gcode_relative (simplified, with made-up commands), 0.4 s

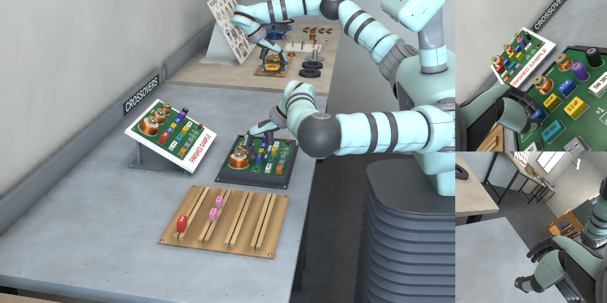R 471 -470 994, 0 0 -100, -100 0 0, 39, tips 12 13 105, 18 65 105, 3 65 105. L 514 9 894, 0 1 -100, -99 15 0, 13, tips 12 -26 105, 20 -53 105, 6 -51 105. Base. Camera 540 1414 1538, 4 -91 -41, -100 -5 1

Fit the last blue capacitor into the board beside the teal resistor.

T2 G91 G1 X17.4 Y34.9 Z34.9 A0.0 B0.0 C0.0 S31.7
T2 M100 (thumb) 0.0 3.7 -0.5
T2 M100 (index) 0.0 -4.4 0.0
T2 M100 (middle) 0.0 -4.9 -0.1
